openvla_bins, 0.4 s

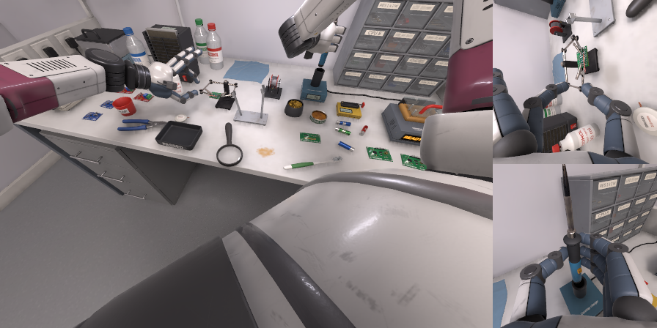R 286 -435 558, 68 -46 57, 72 57 -40, 13, tips 0 -18 145, 23 13 146, 0 14 146, -23 15 147. L -177 -264 559, 67 -19 72, -27 84 47, 19, tips 0 20 144, 23 -102 129, 0 -17 146, -23 -102 129. Camera 421, 0 -57 -82

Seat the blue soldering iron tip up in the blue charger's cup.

129 132 133 121 125 130 0 128 128 128 128 128 128 128 128 128 128 128 128 128 128 128 128 128 128 39 128 128 128 128 128 128 128 128 128 128 128 128
